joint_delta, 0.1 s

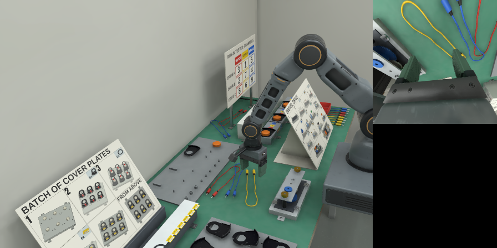R joints -12 37 115 0 28 118, 457 87 101, -1 0 -100, 96 -27 -1, 72. Torso joints 580. Base. Camera 45 1154 878, 50 -75 -44, -86 -50 -11

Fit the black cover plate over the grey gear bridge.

R544552408497535433500 B500500500
